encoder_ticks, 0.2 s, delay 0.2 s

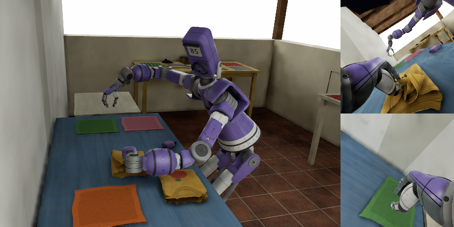R joints 127 70 -92 96 -106 61 -149, 584 -362 968, 0 0 -100, 100 -1 0, 24, tips 15 28 124, 21 66 126, 4 66 125, -13 67 122. L joints 73 37 -28 59 118 -90 -88, 542 189 852, 0 -58 -81, 0 81 -58, 0, tips 17 -44 121, 22 -59 125, 4 -57 124, -13 -53 122. Torso joints 370. Base. Camera 746 1501 1560, -27 -91 -32, -96 27 5
3487,2848,1004,3146,846,2740,351,24,15,28,124,21,66,126,4,66,125,-13,67,122,2883,2472,1727,2723,3390,1023,1049,0,17,-44,121,22,-59,125,4,-57,124,-13,-53,122,370,0,0,2048

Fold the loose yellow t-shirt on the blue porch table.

3487,2848,1004,3146,846,2740,351,24,15,27,124,21,66,125,4,66,126,-13,67,122,2893,2493,1719,2735,3365,1018,1057,0,17,-54,117,20,-47,121,4,-52,122,-13,-54,122,370,0,0,2048
